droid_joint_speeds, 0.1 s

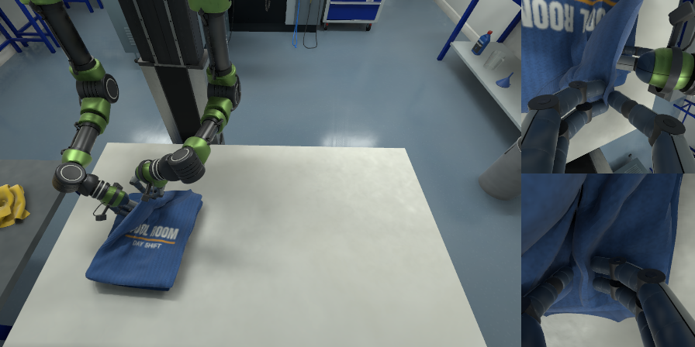R joints -8 -7 93 49 -82 92, 412 -74 861, 0 15 -99, 0 -99 -15, 20, tips 0 -47 145, 12 -9 141, -12 -10 141. L joints -5 -11 111 69 -89 101, 390 20 997, 0 -50 -87, 0 -87 50, 0, tips 0 8 144, 12 -11 145, -12 -6 146. Torso joints 768. Base. Camera 766 426 1677, -58 -6 -81, -11 99 0

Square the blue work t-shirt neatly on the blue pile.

[-0.03, 0.03, -0.04, 0.03, 0.01, 0.02, 0.84, 0.000, 0.000, 0.000, 0.000, 0.000, 0.000, 0.000, 0.000, 0.000, 0.00, 0.00, 0.00, 0.00, 0.00, 0.00, 1.00, 0.000, 0.000, 0.000, 0.000, 0.000, 0.000, 0.000, 0.000, 0.000, 0.000, 0.000, 0.000, 0.00]
